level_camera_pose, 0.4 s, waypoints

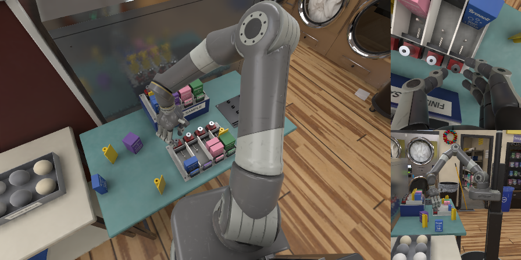R -94 752 472, 8 99 -12, -66 -4 -75, 34, tips 0 -30 176, 30 28 178, 0 28 178, -30 28 178. Base. Head -14 56. Camera 1704, 0 83 56, 100 0 0
R477688368508599488434496425034t500500500i500500500m500500500r500500500 B500500500 E500500

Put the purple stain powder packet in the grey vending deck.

R472683368506599488427496432075t500478500i500523500m500523500r500523500 B500500499 E503500
